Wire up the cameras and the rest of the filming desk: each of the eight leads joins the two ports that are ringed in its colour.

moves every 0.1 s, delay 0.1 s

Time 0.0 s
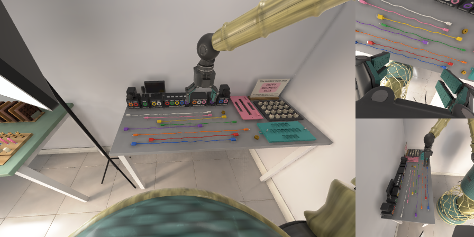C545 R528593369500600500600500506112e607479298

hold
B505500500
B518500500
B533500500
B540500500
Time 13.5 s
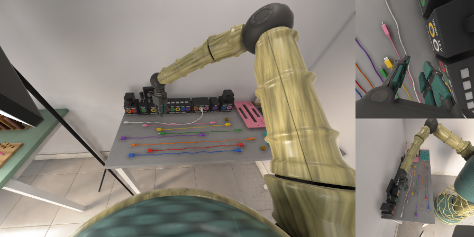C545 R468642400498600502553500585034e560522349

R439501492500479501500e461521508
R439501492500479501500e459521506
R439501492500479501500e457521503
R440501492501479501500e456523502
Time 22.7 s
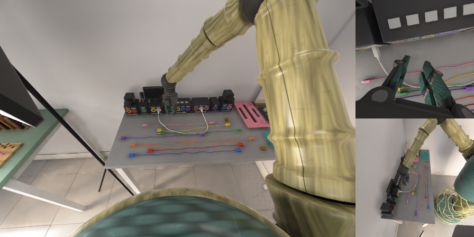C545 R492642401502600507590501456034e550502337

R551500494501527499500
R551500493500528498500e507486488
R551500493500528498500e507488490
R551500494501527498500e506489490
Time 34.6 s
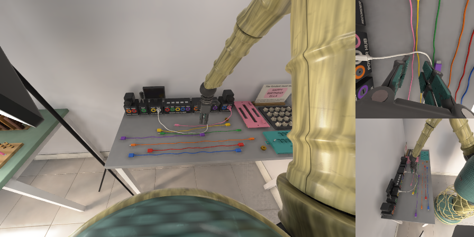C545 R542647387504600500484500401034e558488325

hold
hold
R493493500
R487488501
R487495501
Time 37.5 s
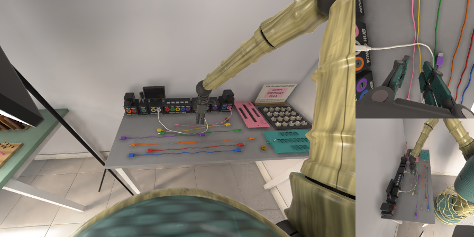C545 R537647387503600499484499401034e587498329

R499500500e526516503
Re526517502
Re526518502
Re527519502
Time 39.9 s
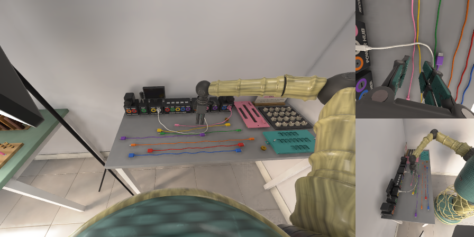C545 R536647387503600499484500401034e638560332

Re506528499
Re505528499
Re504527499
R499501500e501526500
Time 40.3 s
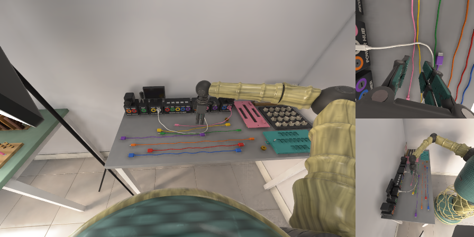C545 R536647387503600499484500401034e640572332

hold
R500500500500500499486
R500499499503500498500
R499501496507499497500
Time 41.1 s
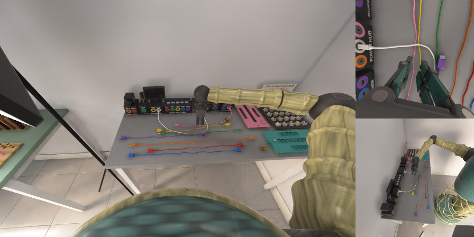C545 R537648385511598516487517402020e641576331

R499503493516496493500e503581491
R501504492517496493500e501570490
R501503492519496492500e500550491
R499503492518496492500e499528495
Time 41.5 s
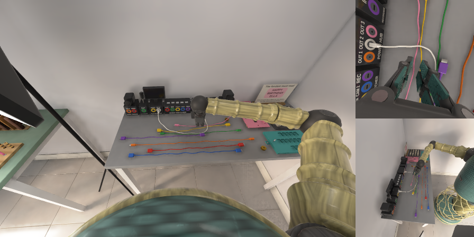C545 R537649382518590539495540409020e643598328

R499503495517495493500e498513497
R500504496516495493500e501509497
R502507500513496495500e500507497
R503512506507497497500e502512494
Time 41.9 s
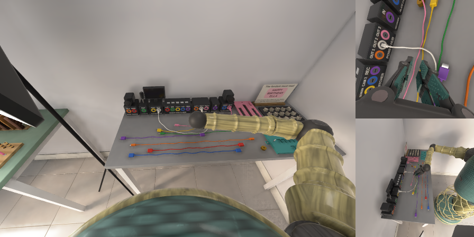C545 R537651380524575562506563422020e643607326

R503514509e502514494
R504512509
R503507507501500500500
R501505504
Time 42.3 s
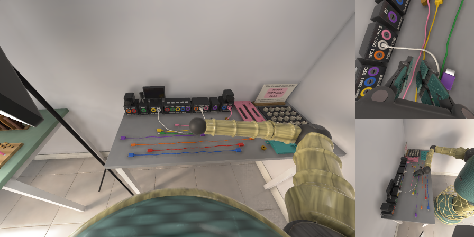C545 R538655383524570567510567426019e644611324

R501504502
hold
hold
R500501500499500500480
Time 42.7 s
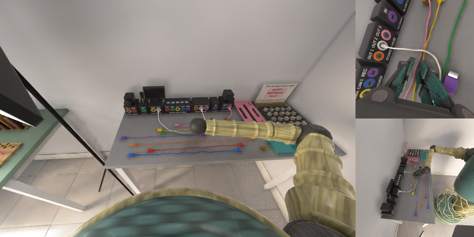C545 R539656384523570568510568427018e644611324

hold
hold
hold
hold
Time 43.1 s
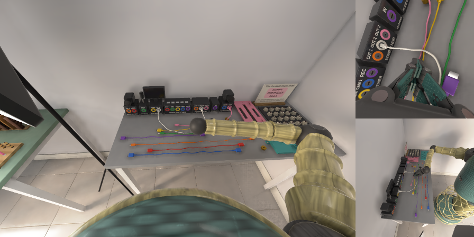C545 R539657384523570567510567427000e644611324

hold
R500500500500500500532
hold
hold
hold
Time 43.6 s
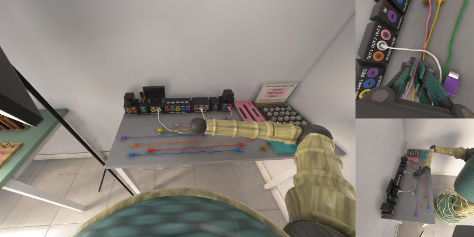C545 R539656385523570568510568427021e644611324

R500499499
R500489498
R499479496
R499478496
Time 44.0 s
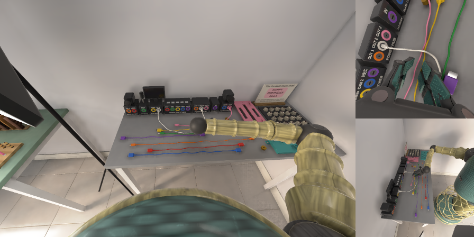C545 R539655384523570567510567427030e644610324

R500483497e499495501
R500490498
R500495499
hold
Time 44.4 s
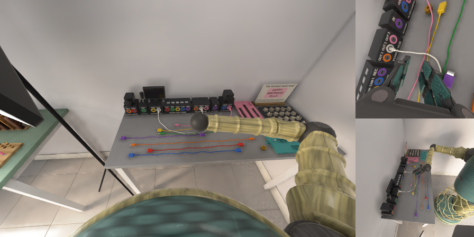C545 R539647382523570567510567427032e645607324

hold
hold
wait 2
R500499500496501501503
R500498501491502503503
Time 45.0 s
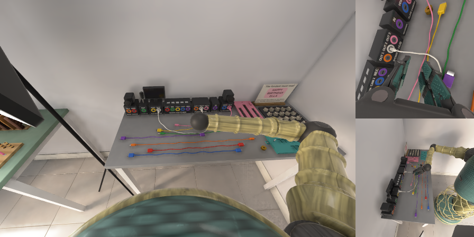C545 R539647382523571567510567426032e645607324

R500496502486503505503
R500494502481504507500
R500492502478504508500e498495503
R499490502477503508500e498498503
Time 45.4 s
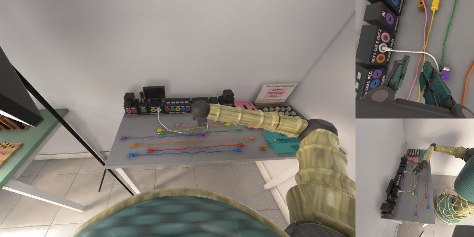C545 R539645383520586547501548412035e645604325

R499492502477503508500e497498504
R499494502477502509500e496499504
R499497502478501508500e496501504
R500499502482501506500e496494505
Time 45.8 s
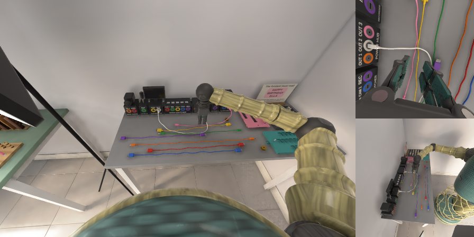C545 R539642384509599513494514401035e643603327

R500504506489501504500e499487504
R501507508
R501506506
R500504503
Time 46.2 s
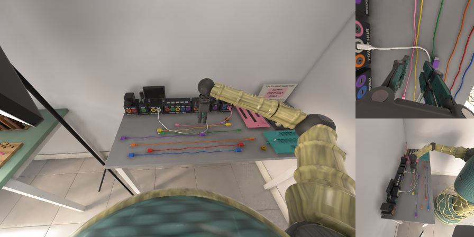C545 R540644387504600499493500400035e642600328

hold
hold
hold
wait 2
R500500500500494500500
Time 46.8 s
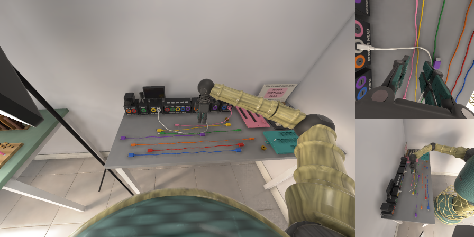C545 R539644387504600500493500400035e642601328

R500500500500488500500
R500500500500483500500
R500499500500478500500e501499499
R500499500500475500500
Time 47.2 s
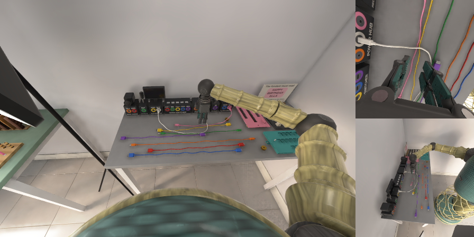C545 R540645387504600500509500400035e642600328

R500499500500474500500e503499498
R500499500500473500500
R499499500500473500500e502498499
R499499500500473500500
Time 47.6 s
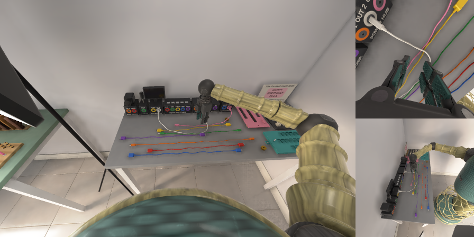C545 R540645387504600502547500412035e643599328

R499500500500473500500e503498498
R500499500500473500500
R500499500500473500500e501499499
R500499500500473501500
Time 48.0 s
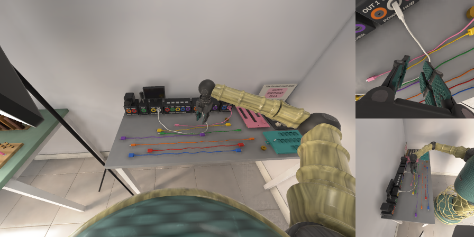C545 R540644387503600503578500438035e644598327

R500499500500473501500e502499498
R500498500500473500500
R500499500500473500500e501498499
R500499500500473500500
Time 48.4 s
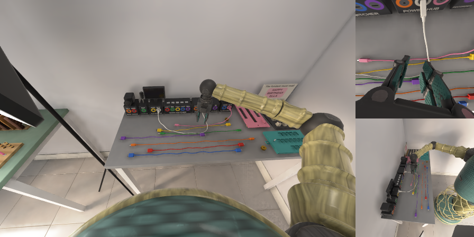C545 R540644387500600504597501475035e645597327

R500499500500473500500e501499499
R499498500500472500500
R499499499500472500500e501500499
R499499499500473500500
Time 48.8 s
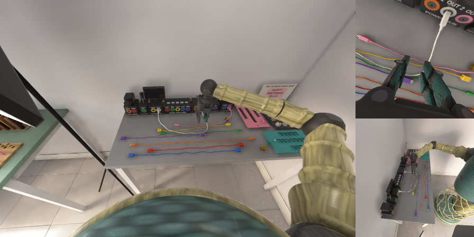C545 R540644387499600504599500517035e645596326

R500500500500473500500
R500499500500473500500e500499500
R499500499500473500500
R499500500500473500500
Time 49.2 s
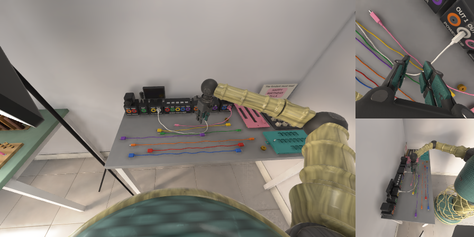C545 R540643387498600503583500556035e646595326

R500499500500473500500e500499500
R500499500500473500500
R500500500500473500500e500500500
R499499500500473500500
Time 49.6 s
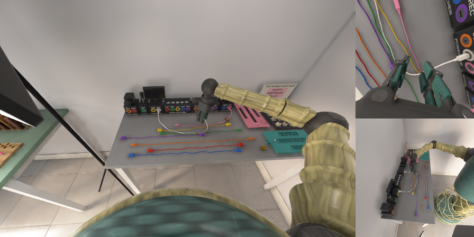C545 R540643387497600502554500584035e646594326

R499499499500473500500e500500500
R499499500500473500500
R500500500500473500500e499499501
R500500500500475500500
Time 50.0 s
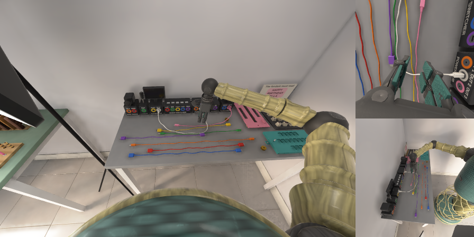C545 R540643387496600500515500599035e646594326

R500501499500479500500
R500506500500487500500e499505500
R501511500500495500500
R501510500500498500500
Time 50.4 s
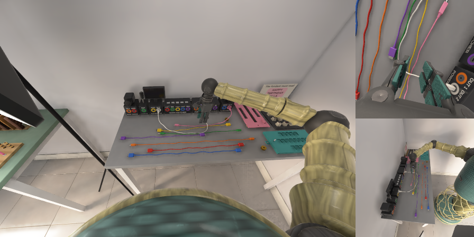C545 R540644387496600499484500599035e646594326

R501504500
R500501500
hold
hold
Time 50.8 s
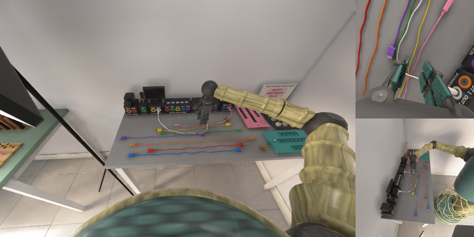C545 R541647388496600499482500598035e646596326

hold
hold
R497496499500496500500
R495493499500492500500
R494493499500489500500
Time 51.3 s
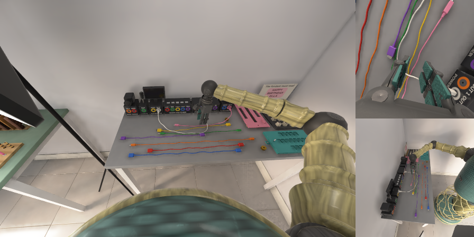C545 R540646387496600499478500598035e646595326

R493495499500487500500
R493501499500491500500e495504504
R494507499
R497507499
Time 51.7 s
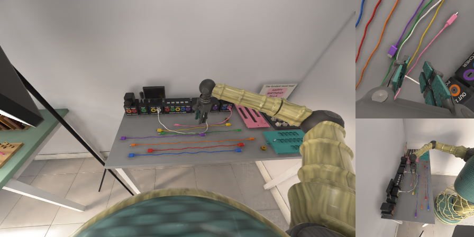C545 R537645387497600498464500593035e644595328

R498504499
hold
hold
hold
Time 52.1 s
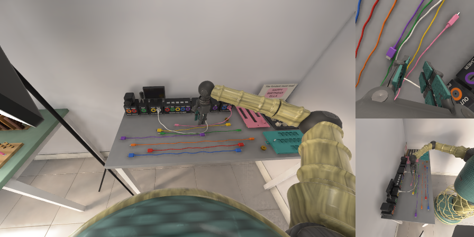C545 R536647387497600499465500594035e643596328

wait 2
R495493500500502500500
R488486501500505500500
R473487501500510500500e482497516
R460493501500516500500e472501523
